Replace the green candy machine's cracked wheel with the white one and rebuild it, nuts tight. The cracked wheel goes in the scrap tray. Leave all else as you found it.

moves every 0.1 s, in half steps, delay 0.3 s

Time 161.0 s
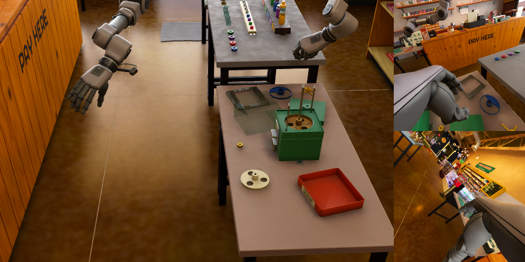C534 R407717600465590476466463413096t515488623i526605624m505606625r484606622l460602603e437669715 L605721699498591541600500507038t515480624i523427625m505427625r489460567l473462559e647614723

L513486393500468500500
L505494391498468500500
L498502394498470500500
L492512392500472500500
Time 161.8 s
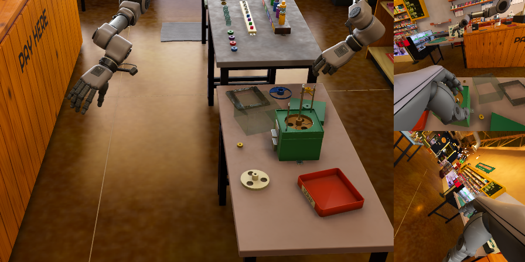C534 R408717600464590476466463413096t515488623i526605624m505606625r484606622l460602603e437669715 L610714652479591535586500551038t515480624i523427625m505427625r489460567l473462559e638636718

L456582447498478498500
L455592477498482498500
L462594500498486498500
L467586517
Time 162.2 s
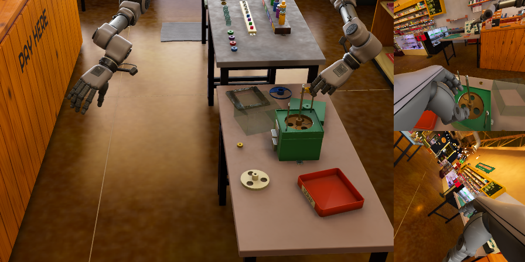C534 R407717600464590476466463413096t515488623i526605624m505606625r484606622l460602603e437669715 L601726631471591530574501568038t515480624i523427625m505427625r489460567l473462559e616657704

L472570522498496498500
L481554519
L488544514500500498500t500498500i500503500m500501501
L493530507t500496500i500505500m500504501
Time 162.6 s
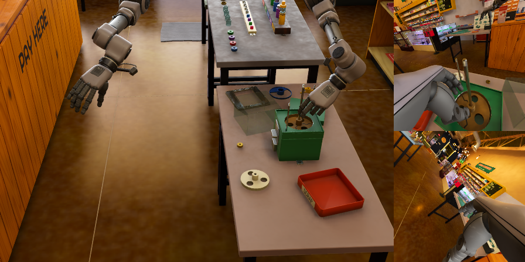C534 R407717600464590476466463413096t515488623i526605624m505606625r484606622l460602603e437669715 L593743631469591528568500574038t515480624i523427625m505427625r489460567l473462559e607663702

L498520502t500496500i499505500m500505500
Lt500496500i499505500m500506500
Lt500496500i499505500m500506500
L500500498i499506500m500505500
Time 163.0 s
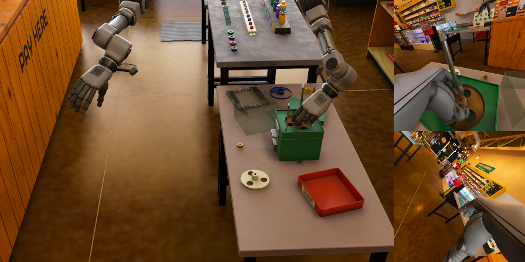C534 R407717600464590476466463413096t515488623i526605624m505606625r484606622l460602603e437669715 L590753634470591527567500574034t515478624i523429625m505428626r489460567l473462559e602666701

Lt500496500i499506500m500506500
Lt500496500i499506500m500506500
Lt500496500i500501500m500506500
Lt500499500i500503499m500501499r500500499
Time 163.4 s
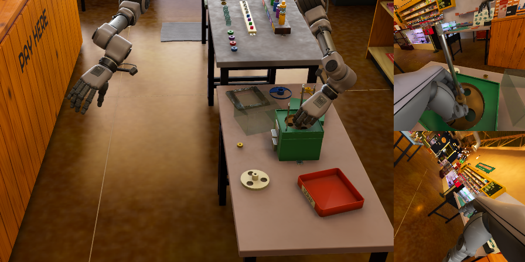C534 R407717600465590476466463413096t515488623i526605624m505606625r484606622l460602603e437669715 L591754634470591527567500574022t515473624i522436626m505436626r489460567l473462559e601666700

Lt501492498i500506498m500503498r500500498l500500499
Lt501487496i499508497m500505497r500500497l500500497
Lr500500497
Lt501488497i499509498m500507498r500500497l500500498
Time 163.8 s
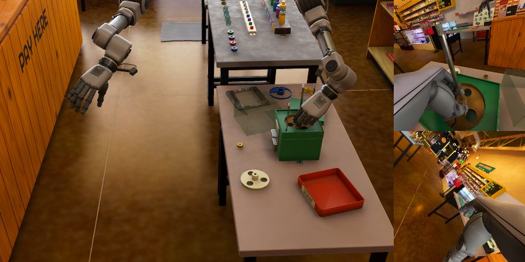C534 R407717600465590476466463413096t515488623i526605624m505606625r484606622l460602603e437669715 L590754633470591527567500574018t515472625i522439626m505439626r489460566l473462559e601666699

Lr500500497l500500498
L500496500t501487496i499509497m500507497r500500497l500500498
L500484502r500500497l500500498
L502466500t501486496r500499497l500499498
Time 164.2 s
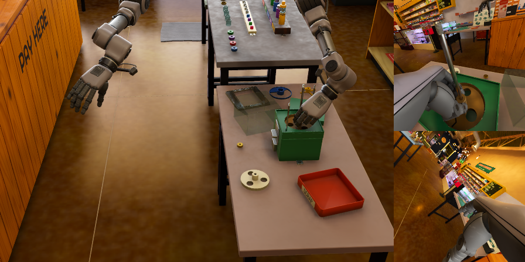C534 R407717600465590476466463413096t515488623i526605624m505606625r484606622l460602603e437669715 L590754634470591527567500574015t515470624i522439626m505440625r489460562l473462556e601666699

L502440500t502485496r500499497l500499498
L502420500t502484495i499510497m500507497l500499498
L502404500t502483495m500508497r500499498
L502398500l500499499
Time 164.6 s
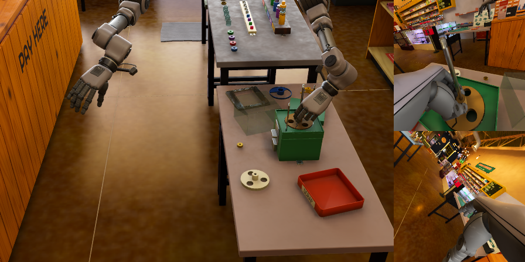C534 R407717600465590476466463413096t515488623i526605624m505606625r484606622l460602603e437669715 L590749633470591527567500574015t515470624i522440626m505440625r488459558l473462553e604666703

L502392500r500498499
L502396500l500499499
L502394500
L500406500
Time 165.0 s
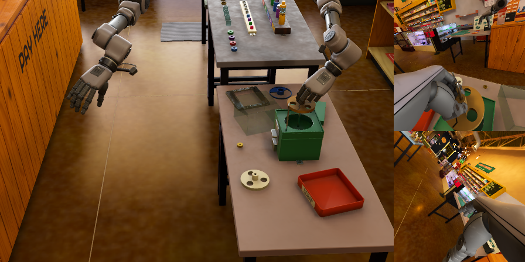C534 R407717600465590476466463413096t515488623i526605624m505606625r484606622l460602603e437669715 L590728633471592527567500574015t515470624i522440626m505440626r488458556l472461551e616661713

L500428502
L500454502
L500470500
L500484498
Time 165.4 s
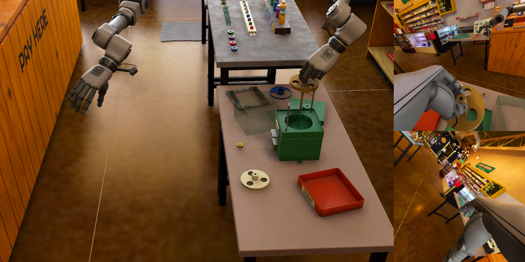C534 R408717600465590476466463413096t515488623i526605624m505606625r484606622l460602603e437669715 L590707634471592527567500574015t515470624i522440626m505441625r488457556l472460551e631647716

L500492498
hold
hold
hold
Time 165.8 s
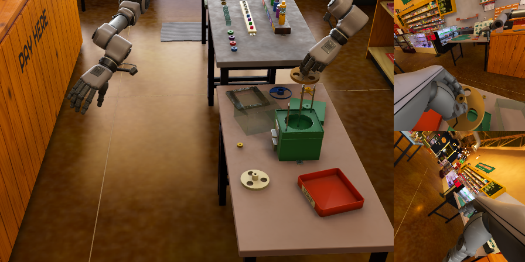C534 R407717600465590476466463413096t515488623i526605624m505606625r484606622l460602603e437669715 L590701634470591527567500574015t515470624i522440626m505441625r488457556l472460551e635640715

B503501500
B510503500
B520505500
B529508500
B538510500
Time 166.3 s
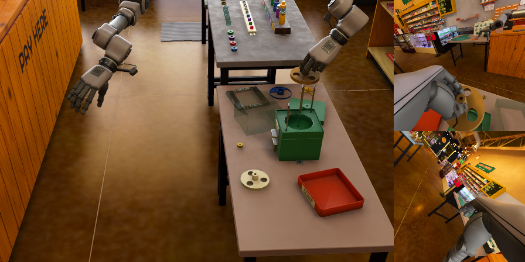C534 R408718599465590476466463413096t515488623i526605624m505606625r484606622l460602603e437669713 L590701632470591528567500574015t515470624i522440626m505441625r488457556l472460551e636640713

B545512500
B552514500
B557516500
B562517500
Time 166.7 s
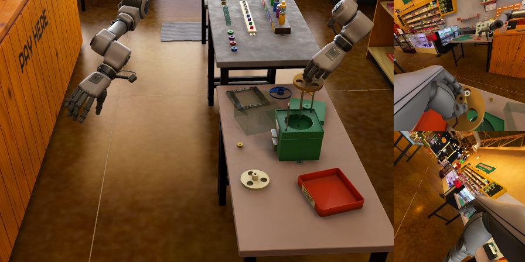C534 R408718586465590476466463413096t515488623i526605624m505606625r484606622l460602603e438669703 L591701619470591527567500574015t515470624i522440626m505441625r488457556l472460551e636640703

B564517500
B566518500
B565518500
B565518500
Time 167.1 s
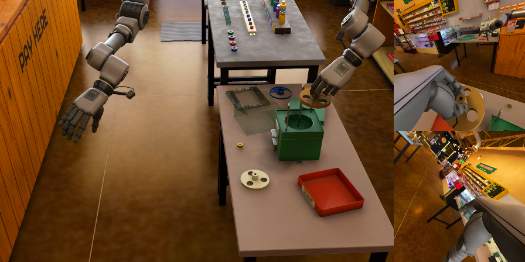C534 R410717559465590476466463413096t515488623i526605624m505606625r484606622l460602603e439669677 L592701592470591527567500574015t515470624i522440626m505441625r488457556l472460551e637640677

B562516500
B558515500
B554515500
B547513500
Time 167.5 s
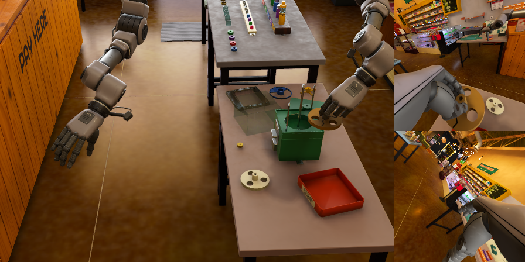C534 R411717529465590475466463413096t515488623i526605624m505606625r484606622l460602603e440669647 L594701562470591527567500574015t515470624i522440626m505441625r488457556l472460551e639640647

B540511500
B532509500
B523506500
B515504500
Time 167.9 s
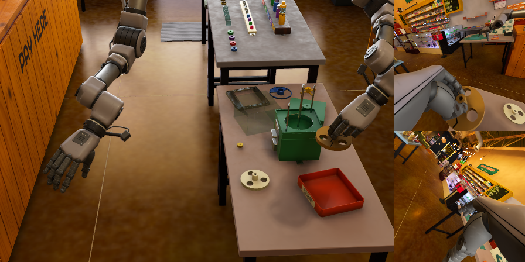C534 R412717505465590476466463413096t515488623i526605624m505606625r484606622l460602603e442669622 L595701539470591527567500574015t515470624i522440626m505441625r488457556l472460551e640640623

L499502504
hold
hold
hold
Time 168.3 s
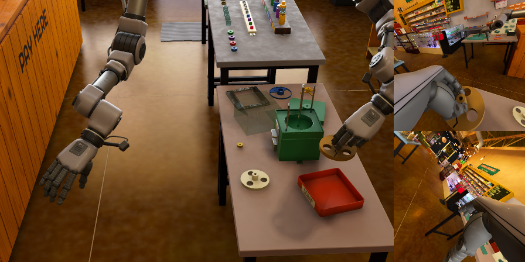C534 R413717496464590476466463413096t515488623i526605624m505606625r484606622l460602603e442669611 L595701529470591527567500574015t515470624i522440626m505441625r488457556l472460551e641640611

hold
hold
hold
L505498509500498500500
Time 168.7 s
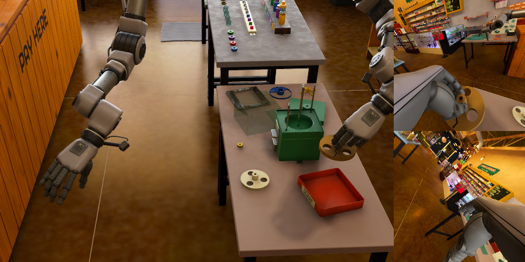C534 R413717496465590476466463413096t515488623i526605624m505606625r484606622l460602603e442669611 L595701530470591527567500574015t515470624i522440626m505441625r488457556l472460551e641640611

L509500522500496500500
L514520541500494500500
L519546558500490500500
L522566566500484500500t500484495
L524574564500482500500
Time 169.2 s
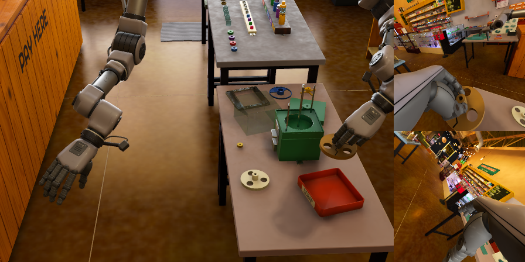C534 R413717496465590476466463413096t515488623i526605624m505606625r484606622l460602603e442669611 L596701532470591527566500575015t515470624i522440626m505441625r488457556l472460551e643635612

L521578560500480500500
L521584560500478500500
L519586558500478500500
L518586551500478500500
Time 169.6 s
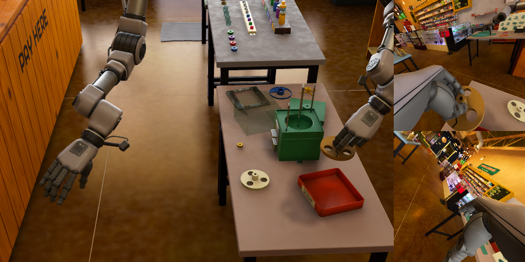C534 R413717496465590476466463413096t515488623i526605624m505606625r484606622l460602603e442669611 L601714545467591524558500582015t514470624i522440626m505440626r488457556l472460551e648628619

L517590547500478500500
L515592545500478500500
L514592539500480498500t502484495
L513592532500482498500
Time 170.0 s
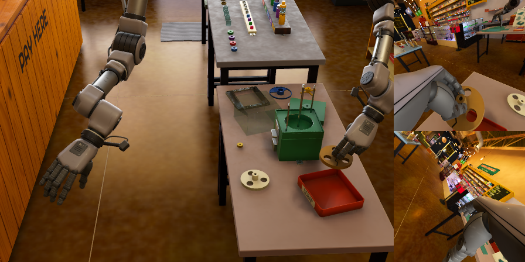C534 R413717496465590476466463413096t515488623i526605624m505606625r484606622l460602603e442669611 L605732557463591518543500590015t514470624i522440626m505440626r488457556l472460551e643637631

L510590526500484500500
L507586519500486500500
L503562509500492498500
L500538502500496498500
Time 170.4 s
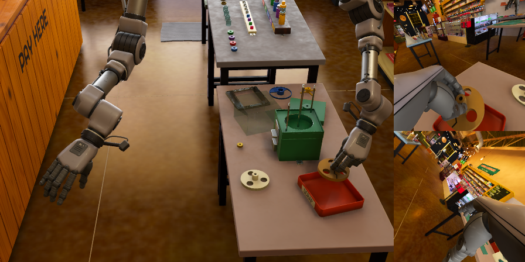C534 R413717496465590476466463413096t515488623i526605624m505606625r484606622l460602603e442669611 L608753565461591512529500596015t514470624i522440626m505440626r488457556l472460551e632652639

L502518500
hold
hold
hold
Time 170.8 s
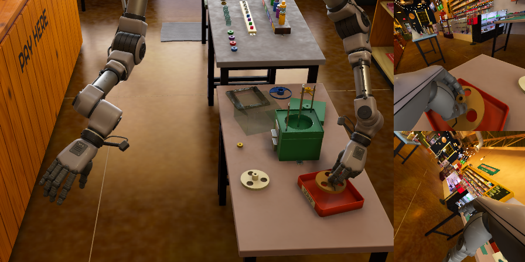C534 R413717496464590476466463413096t515488623i526605624m505606625r484606622l460602603e442669611 L609767568460591509522500598015t514470624i522440626m505440626r488457556l472460551e623661636

hold
L500508500497500493500
L500520500494500489500t503483495
L498538500495500491500
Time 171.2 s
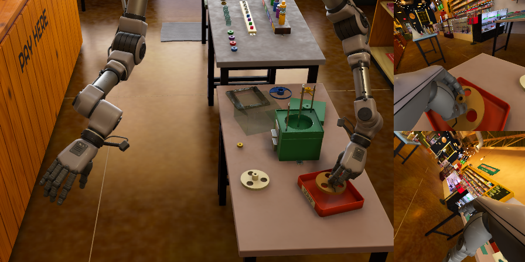C534 R413717496465590476466463413096t515488623i526605624m505606625r484606622l460602603e442669611 L609768568460591509522500598015t514470624i522440626m505440626r488457556l472460551e622662636

L500550498
L498544498
L500528500
hold
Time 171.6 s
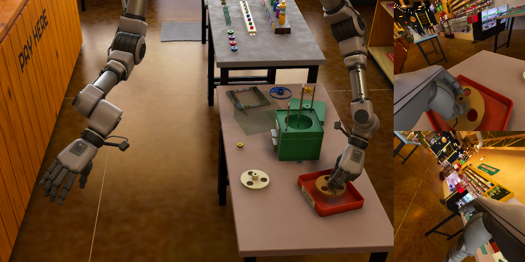C534 R413717496464590476466463413096t515488623i526605624m505606625r484606622l460602603e442669611 L609772568465594506522501598015t515470624i522440626m505441626r488457556l472460551e619664635

L502502500
hold
hold
Lt501487496i499508497m500506497
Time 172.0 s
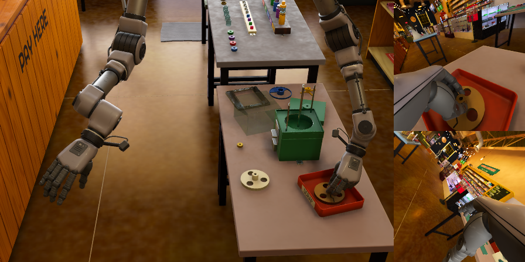C534 R413717496464590476466463413096t515488623i526605624m505606625r484606622l460602603e442669611 L609779568465594506522502598015t515470624i522440626m505441625r488457556l472460551e615668629

L500498500t500496499i500503499m500502499
Lt500501500i500499500m500499500
hold
Li500499500m500499500
Lt500501500i500499500m500499500
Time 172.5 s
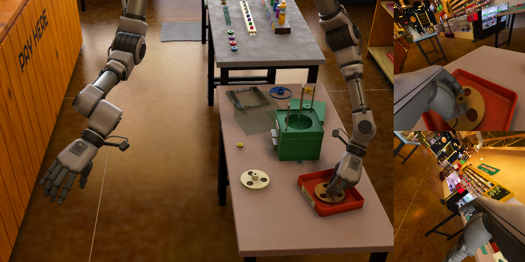C534 R413717496465590476466463413096t515488623i526605624m505606625r484606622l460602603e442669611 L609779568466594506522502598016t515471624i522439626m505440625r488457556l472460551e615668629

Lt500503500i500497500m500497500
Lt500507500i501492500m500491500r500501503l500501502
Lt500509500i501490500m500489500r500503506l501502505
Lt500506500r500503507l501502506
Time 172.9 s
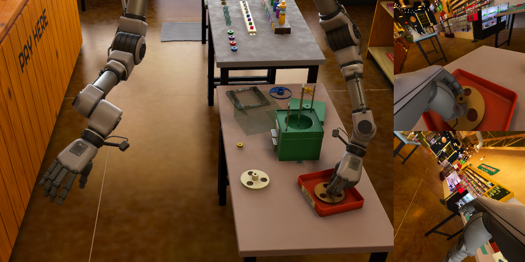C534 R413717496465590476466463413096t515488623i526605624m505606625r484606622l460602603e442669611 L609779568466594506522502598020t515473624i522437626m505438626r488457556l472460551e615668629

Lt500502500r500501506l500501505
L500498500t500499500r500500504l500500504
L500486500
L500470500r500500502
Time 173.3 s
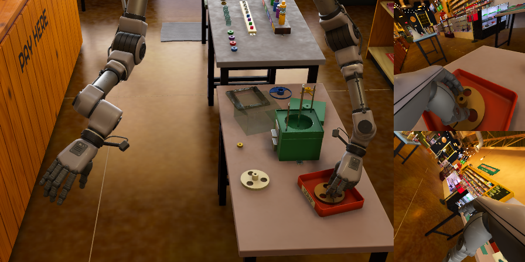C534 R413717496465590476466463413096t515488623i526605624m505606625r484606622l460602603e442669611 L609779568466594506522502598038t515481624i523427626m505427626r489460562l473462556e615668629

L500452502500502500500
L491442503500506500500
L464448509500524502500i500500499
L433464516502542502500
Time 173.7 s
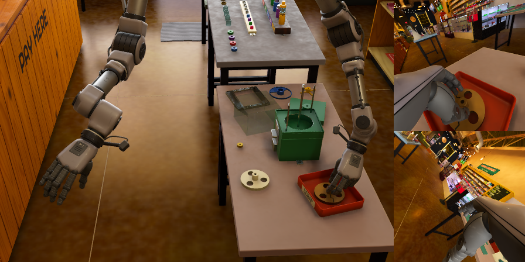C534 R413717496465590476466463413096t515488623i526605624m505606625r484606622l460602603e442669611 L609774568466594506522501598038t515480624i523427626m505427626r489460566l473462559e617666633

L408476522502562502500
L399486525502576502500
L401492523504584503500
L403496523504588503500
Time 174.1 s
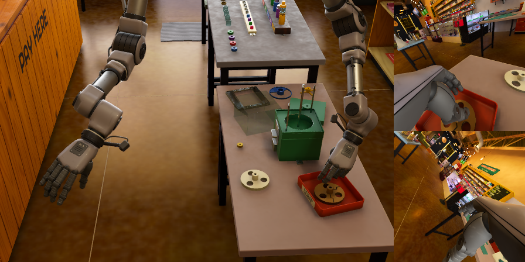C534 R413717496465590476466463413096t515488623i526605624m505606625r484606622l460602603e442669611 L599764571468594515544501590038t515480624i523427625m505427626r489460566l473462559e622662640

L403500523504588503500
L403504523504586503500
L399508525504586501500
L394512528504586499500
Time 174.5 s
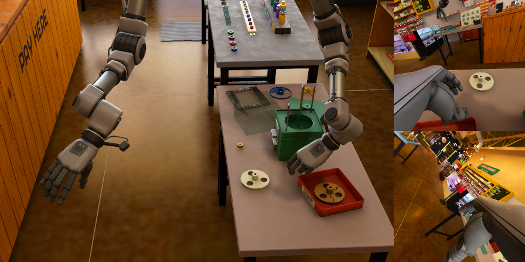C534 R413717496464590476466463413096t515488623i526605624m505606625r484606622l460602603e442669611 L578763577482593533589501546038t515480624i523427625m505427626r489460566l473462559e610670636

L396518529506578499500
L407522524504564501500
L437524517502542500500
L464524511502524498500
